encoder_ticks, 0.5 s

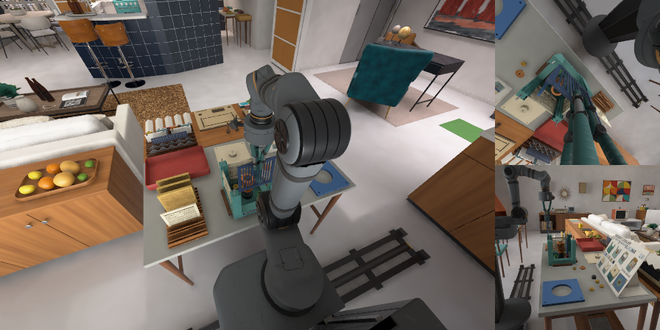R joints 12 -4 -14 119 -25 88 56, 414 -62 360, 1 1 -100, -100 1 -1, 11. Torso joints 800. Base. Camera 14 139 853, 62 -25 -74, -37 -93 0
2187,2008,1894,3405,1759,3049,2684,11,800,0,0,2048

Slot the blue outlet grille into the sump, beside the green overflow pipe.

2184,2014,1897,3440,1778,3002,2699,0,800,0,0,2048
